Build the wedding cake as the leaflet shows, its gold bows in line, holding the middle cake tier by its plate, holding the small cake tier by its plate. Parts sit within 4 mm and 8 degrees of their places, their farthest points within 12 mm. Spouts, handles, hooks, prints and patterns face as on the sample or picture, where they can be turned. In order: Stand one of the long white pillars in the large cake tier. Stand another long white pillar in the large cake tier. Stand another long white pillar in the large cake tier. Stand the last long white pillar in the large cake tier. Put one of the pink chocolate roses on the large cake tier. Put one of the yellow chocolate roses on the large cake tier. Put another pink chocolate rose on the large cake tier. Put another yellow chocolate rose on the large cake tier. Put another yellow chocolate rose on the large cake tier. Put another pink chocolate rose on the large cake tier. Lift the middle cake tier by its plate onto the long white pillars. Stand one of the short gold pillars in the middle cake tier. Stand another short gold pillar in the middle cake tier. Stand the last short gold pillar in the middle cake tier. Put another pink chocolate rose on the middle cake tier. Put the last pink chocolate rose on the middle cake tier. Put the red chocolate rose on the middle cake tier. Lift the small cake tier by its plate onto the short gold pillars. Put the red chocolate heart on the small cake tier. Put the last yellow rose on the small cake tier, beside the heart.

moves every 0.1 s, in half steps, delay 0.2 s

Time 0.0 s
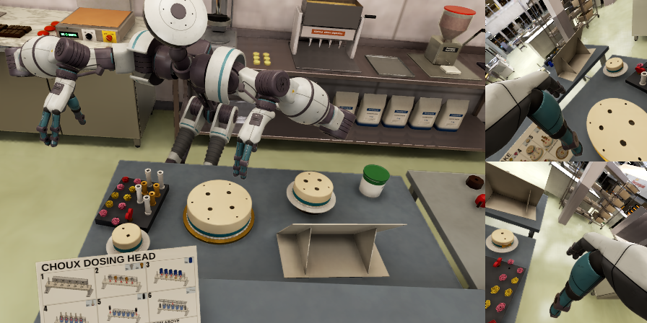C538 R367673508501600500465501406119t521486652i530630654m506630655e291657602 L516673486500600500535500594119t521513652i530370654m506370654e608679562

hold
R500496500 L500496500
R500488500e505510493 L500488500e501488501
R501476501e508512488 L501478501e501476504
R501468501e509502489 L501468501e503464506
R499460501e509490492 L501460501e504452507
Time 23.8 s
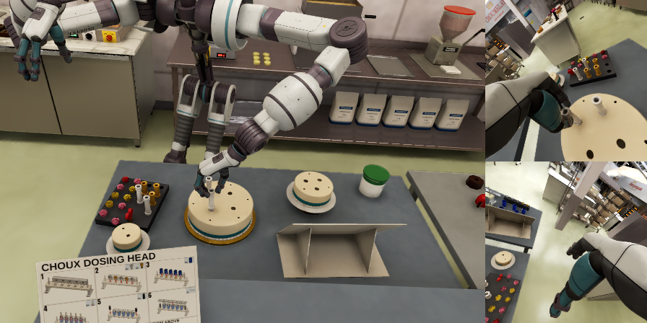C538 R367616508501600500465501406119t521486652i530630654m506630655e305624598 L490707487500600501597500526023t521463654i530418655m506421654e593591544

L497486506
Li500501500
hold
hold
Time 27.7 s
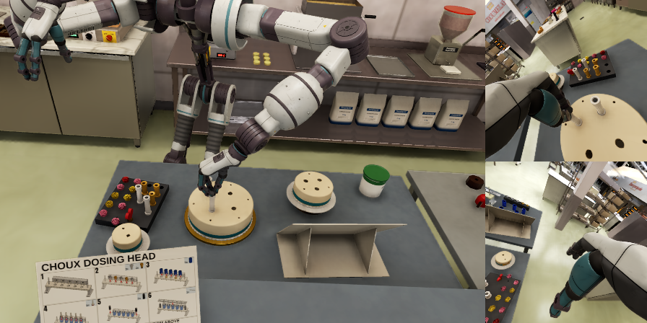C538 R367616508501600500465500406119t521486652i530630654m506630655e305624598 L490708488500600501597500526000t520451653i530438655m506436654e594592545

L501498501t501499499i500499500m500498500
L501486501t501507500i501489501m500490501
L491472502t501515500i501482501m500484501
L479466503500504500500t501515500i500480501m500485501e493478495
L453476505500508500500i499489499
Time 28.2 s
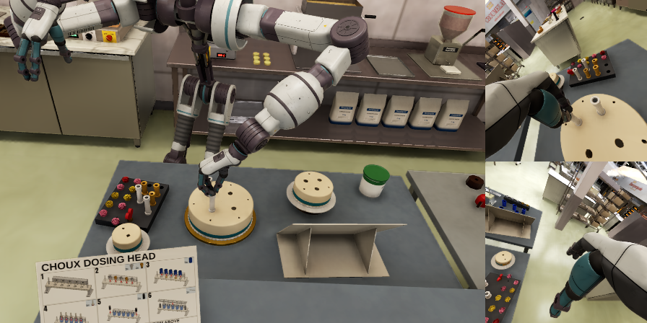C538 R367616508501600500465501406119t521486652i530630654m506630655e305624598 L491707488500600501597500526000t520451653i530436655m506434654e594591545

L423494505500510500500t500504500m500497500
L405514508501510499500
L401520506500512500500
L403524506500512500500t500499500i500501500
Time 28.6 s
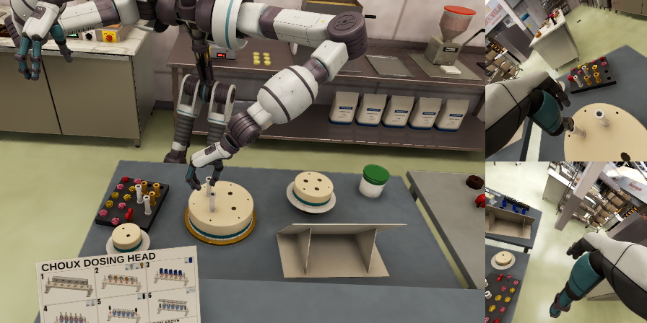C538 R367616509500600500465500406119t521486652i530630654m506630655e305624598 L481702489500600501598500521029t521467653i530417655m506418655e588587540

L406528509500512500500
L406528509499512501500
L409532510500512503500
L408534508500512503500
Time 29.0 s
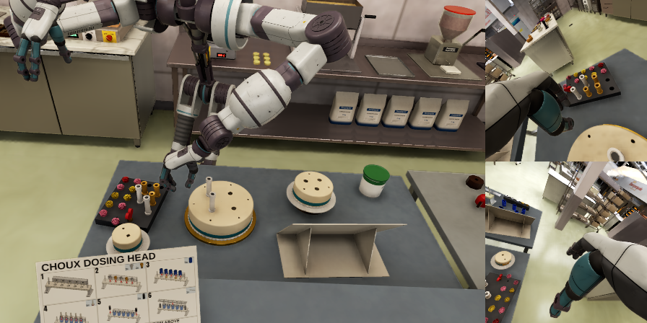C538 R367616508501600500465501406119t521486652i530630654m506630655e305624598 L460707490501600501599499513028t521466653i530418654m506418655e569584525

L409536507499510501500e409518456
L420530507499510501500e420514465
L439522507500508500500e443518476
L466514504500504500500e470516487
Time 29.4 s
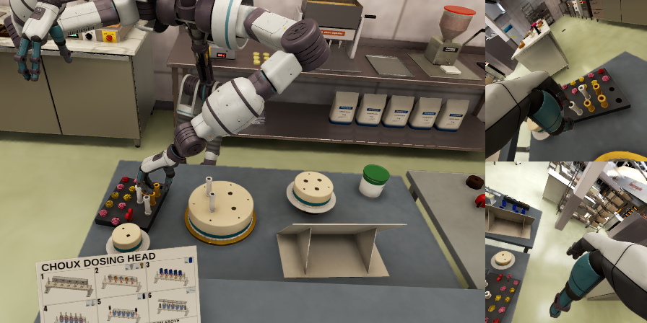C538 R367616508500600500465501406119t521486652i530630654m506630655e305624598 L441714492500600501600499504028t521466653i530418654m506418655e550588514

Le488506495
hold
hold
L500522500
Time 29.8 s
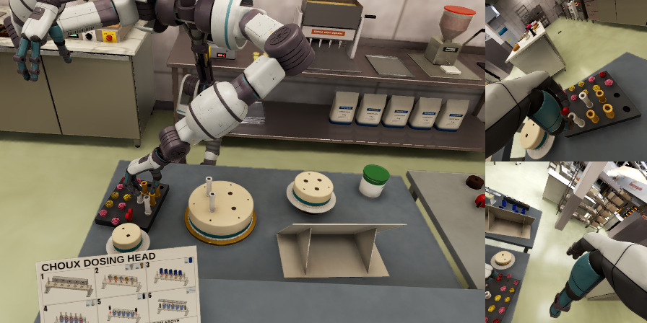C538 R366616508501600500465500406119t521486652i530630654m506630655e305624598 L432717492501600501600499500028t521466653i530418654m506418655e542591511

L497544500
L499552501
L500540500
L501522499
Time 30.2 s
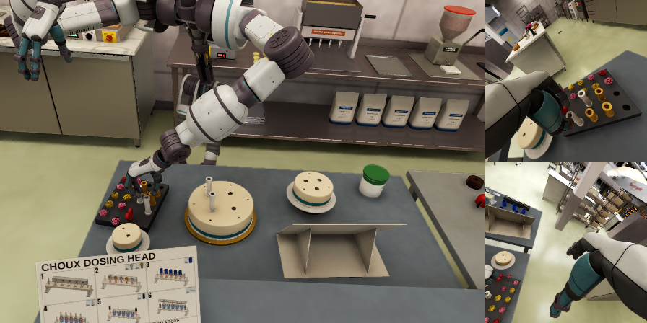C538 R367616508501600500465500406119t521486652i530630654m506630655e305624598 L432722493501600501600499500028t521466653i530418654m506418655e541594510

hold
hold
L500500503
Lt500499500i500501500m500502500
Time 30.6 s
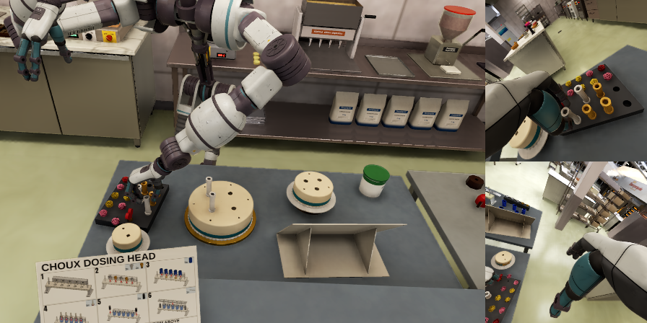C538 R367616508501600500465500406119t521486652i530630654m506630655e305624598 L432727492501600501600499500028t521466653i530418654m506418655e540598509

Lt500496500i500504500m500505500
Li500504500m500505500
Lt500496500i500504500m500505500
Lt500497500i500504500m500505500
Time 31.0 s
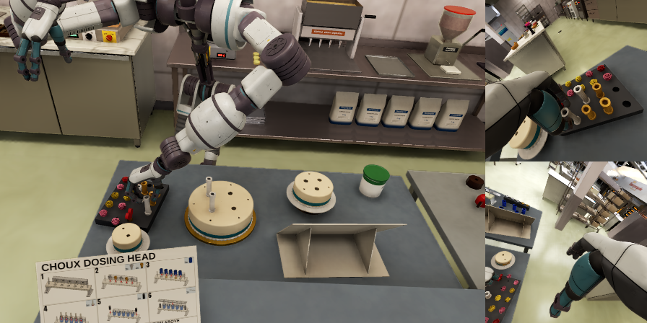C538 R367616508501600500465501406119t521486652i530630654m506630655e305624598 L432727493500600501600500500025t521465653i530419654m506420655e540598509

Lt500497500i500504500m500505500
Lt500501500i500499500m500506500
Lt500499500i500501500m500501500
Lt501493499i500504499m500501499
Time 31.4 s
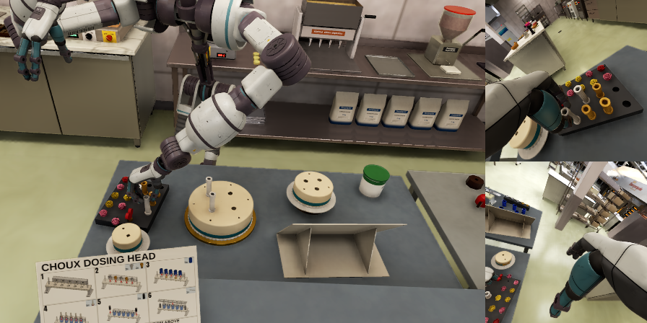C538 R367616508501600500465500406119t521486652i530630654m506630655e305624598 L432727493500600501600500500017t521462653i530424655m506426655e540598509

Lt501488497i500507498m500502498
L500496500t501491497i500505498
L500476500t501491497i500506498
L501450499
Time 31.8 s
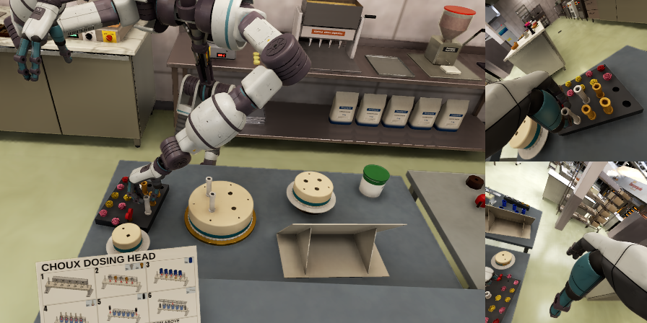C538 R367616508501600500465501406119t521486652i530630654m506630655e305624598 L432727493500600501600500500015t521461653i530424655m505427655e540598509

L507420499500496500500e521436514
L517404501500492500500t500492498e527416521
L534400499500490500500t500491498i499507498e544416531
L552410498500490500500t500490498i499508498m501503499e562434539
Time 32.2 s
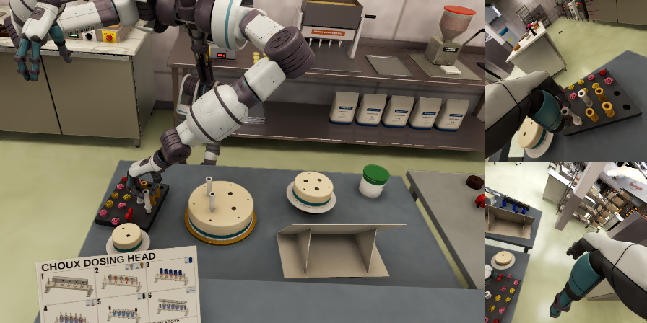C538 R367616508501600500465501406119t521486652i530630654m506630655e305624598 L433717493500600501600500501014t522460653i530424654m505427654e542590511

L569422499501492499500t501488497i499509498e580452544
L581430497501492499500t501487496m501504498e589466554
L591446496501490499500i500509497m500504498e595484557
L595450495500490500500e601496565
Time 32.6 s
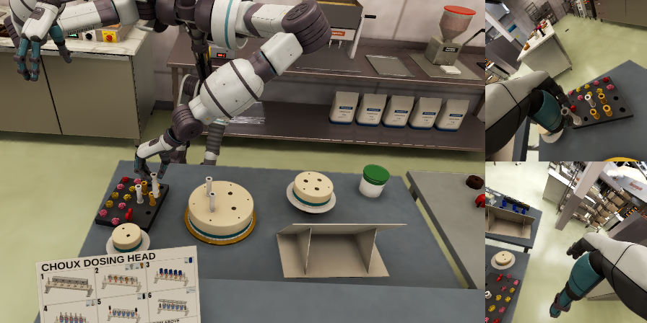C538 R366616508501600500465500406119t521486652i530630654m506630655e305624598 L443697492500600500600500508014t521460653i530425655m506427655e555575519

L598458498501490499500e599506567
L603468498501490499500e598514573
L605476497501490499500e597524577
L605478494501490499500e595536581
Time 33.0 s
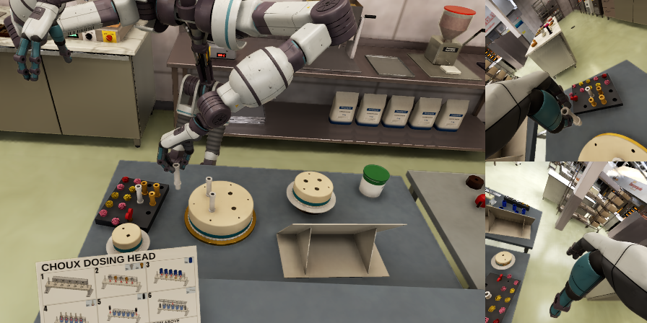C538 R367616508501600500465500406119t521486652i530630654m506630655e305624598 L462687492500600500599500516013t521460653i531425655m506427654e576573533

L606488496501490499500e588548582
L608498497501490499500e581558583
L605516497501490499500
L598530495501492499500
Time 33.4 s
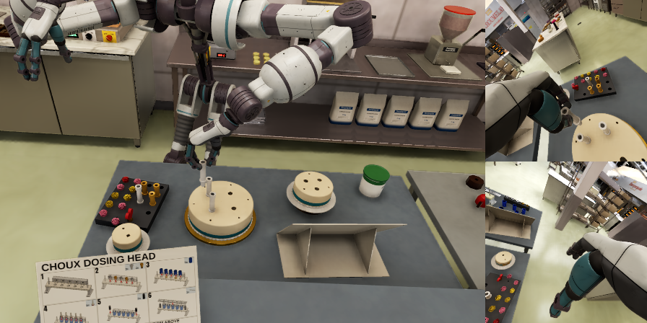C538 R367616508501600500465500406119t521486652i530630654m506630655e305624598 L484682491499600500597501523013t521460653i531425655m506427654e597581550

L582560499500492497500
L562580498500490497500
L536578498500492497500
L514564498500494497500
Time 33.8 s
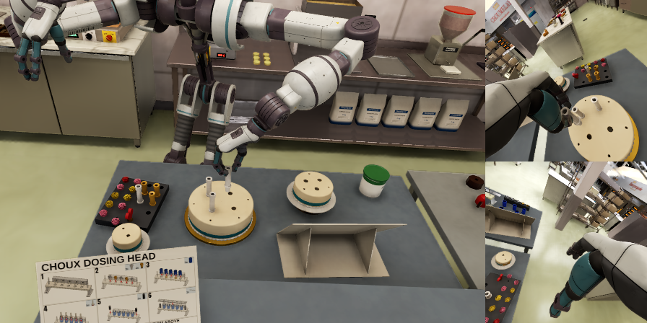C538 R367616508501600500465500406119t521486652i530630654m506630655e305624598 L504689491499600501596501529013t521460653i531425655m506427654e609597566

L504536499
L501512499500498500500
L500500500
hold
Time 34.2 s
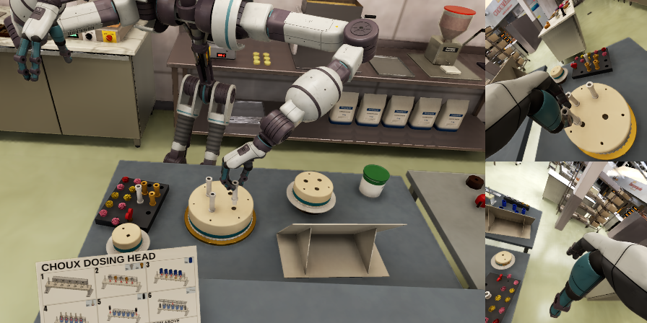C538 R367616508501600500465501406119t521486652i530630654m506630655e305624598 L509702491500600501594500534013t521460653i531425655m506427654e609598565

L501502501
L499516501
L496528501
L496530501
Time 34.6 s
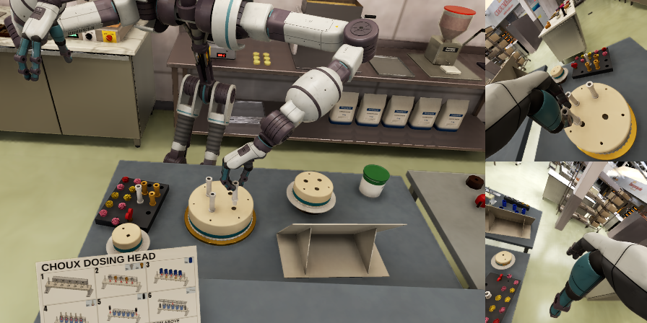C538 R367616508501600500465500406119t521486652i530630654m506630655e305624598 L510702491499600501594500534013t521460653i531425655m506427654e609598565

L499524501
L503518500
L504514499
L504512499
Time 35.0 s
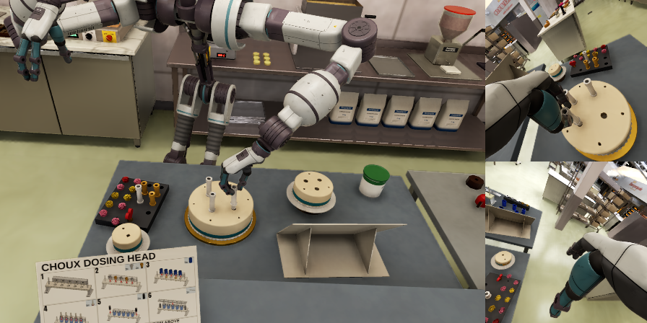C538 R367616508501600500465501406119t521486652i530630654m506630655e305624598 L509708491500600501594500534013t521460653i531425655m506427654e607596561

hold
hold
hold
L501502501t502491498i499507498m500503499
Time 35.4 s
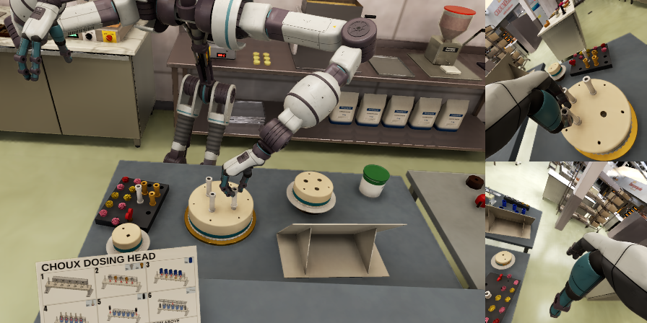C538 R367616508501600500465500406119t521486652i530630654m506630655e305624598 L509709491499600501594500534013t521460653i531425654m506428654e606596561

L501500501t501497499i500502499m500501499
Lt500501500i500499500m500499500
hold
L500498500i500499500m500499500
L500494500t500501500m500499500
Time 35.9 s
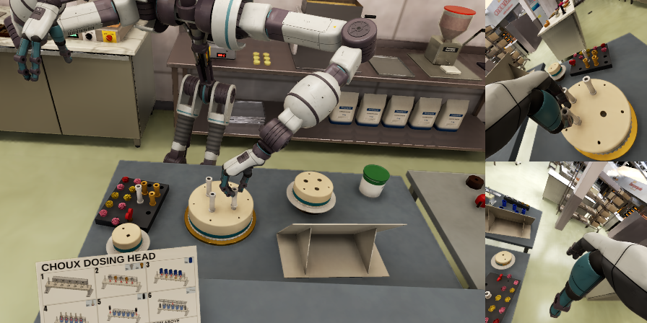C538 R367616508501600500465501406119t521486652i530630654m506630655e305624598 L509709491499600501594500534016t521461653i531424655m505427654e606596561

L500486500t500503500i500497500m500497500
L500476500t500506500i500495500m500492500
L500474503t500505500
L498478507t500502500i499498500
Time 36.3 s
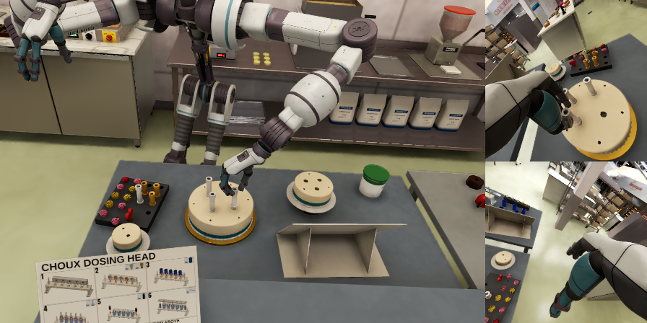C538 R367616508501600500465501406119t521486652i530630654m506630655e305624598 L509707491499600501594500534021t521464653i531421655m505424654e607597562

L498486504
hold
hold
hold
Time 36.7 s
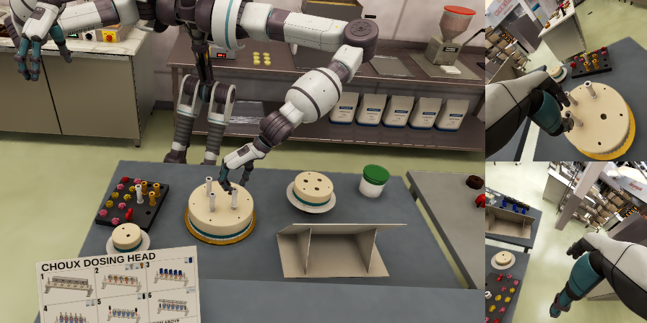C538 R367616508501600500465500406119t521486652i530630654m506630655e305624598 L509703492499600501594500534029t521467653i530418655m505418654e609598565

Lt500497500i500504500m500503500
Lt500495500i500505500m500505500
Li500505500
Lt500496500i500505500m500505500
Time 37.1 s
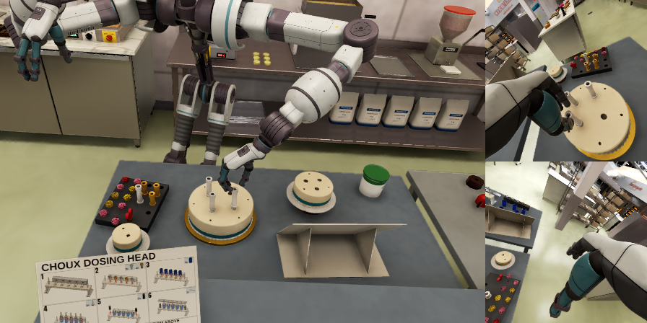C538 R367616508501600500465501406119t521486652i530630654m506630655e305624598 L509703492499600501594500534025t521465653i530420655m505419654e609598565

Lt500497500i500505500m500505500
Lt500497500i500505500m500505500
Lt500497500i500506500m500505500
Lt500497500i500506500m500505500
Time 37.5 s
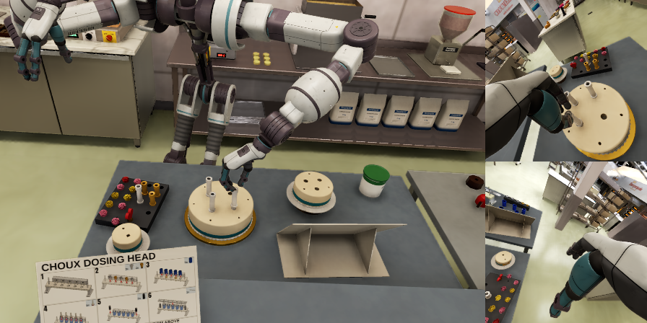C538 R367616508501600500465500406119t521486652i530630654m506630655e305624598 L509703492499600501594500534014t521460653i530427655m505426654e609598565

Lt500497500i500506500m500505500
Lt500496500i500505499m500505500
Lt500496500m500504500
Lt500496500i500501500
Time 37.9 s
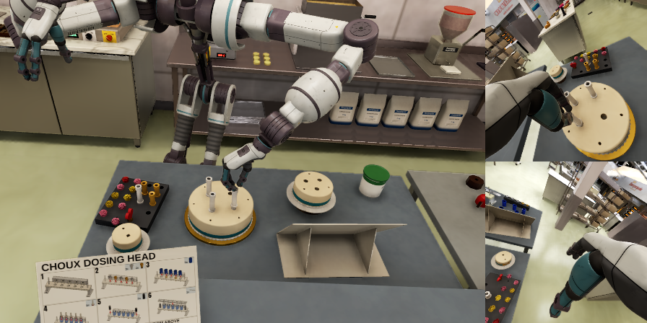C538 R367616508501600500465500406119t521486652i530630654m506630655e305624598 L509703492499600501594500534004t521457653i530434655m505432654e609598565

L500506500t500496500
L501518499t500496500
L504528499t500496500
L506534500t500497499i500503499m500501500
